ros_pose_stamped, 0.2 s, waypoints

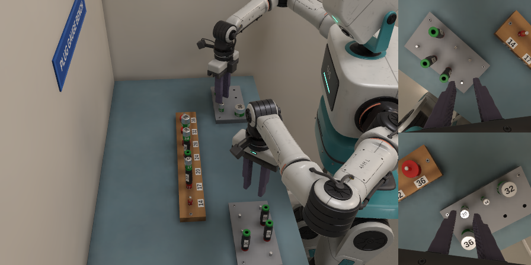R 436 -267 80, 0 0 -100, -50 -87 0, 33. L 333 208 124, -1 -3 -100, 85 -53 1, 34. Base. Camera 416 1013 991, 6 -76 -65, -100 -8 0
right_pose: {position: {x: 0.4363, y: -0.2672, z: 0.0805}, orientation: {x: 0.966, y: -0.260, z: 0.001, w: 0.000}}
right_gripper: {position: 0.0331}
left_pose: {position: {x: 0.3326, y: 0.2083, z: 0.1242}, orientation: {x: 0.876, y: 0.482, z: -0.012, w: 0.010}}
left_gripper: {position: 0.0344}
base: {forward: 0.0000, left: 0.0000, turn_left: 0.000}

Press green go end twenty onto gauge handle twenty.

right_pose: {position: {x: 0.4363, y: -0.2672, z: 0.0805}, orientation: {x: 0.966, y: -0.260, z: 0.001, w: 0.001}}
left_pose: {position: {x: 0.3102, y: 0.2258, z: 0.1173}, orientation: {x: 0.857, y: 0.507, z: -0.073, w: 0.045}}
